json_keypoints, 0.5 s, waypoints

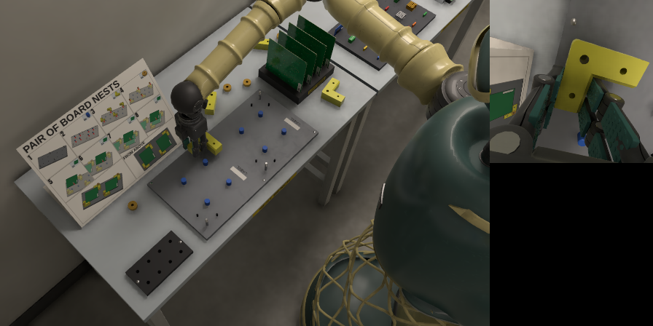R 731 -147 50, 0 0 -100, -88 47 0, 30. Base. Camera 379 590 1317, 13 -49 -86, -97 -26 0
{"arm": {"points": [730.7, -147.4, 169.6, 752.8, -159.2, 49.6, 709.2, -135.7, 49.5]}, "base": [0.0, 0.0, 0.000]}

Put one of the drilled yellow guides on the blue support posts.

{"arm": {"points": [730.6, -147.4, 147.1, 749.3, -157.2, 27.2, 712.8, -137.6, 27.1]}, "base": [-0.1, 0.0, 0.000]}
